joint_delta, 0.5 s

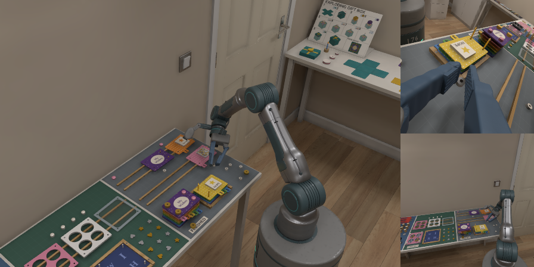R joints 43 46 92 34 97 16, 439 -188 866, -14 88 -45, 97 21 13, 13. Torso joints 58. Base. Camera 90 1227 2148, 22 -76 -61, -95 -31 4

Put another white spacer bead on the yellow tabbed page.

R435378690652377542498 B500500500
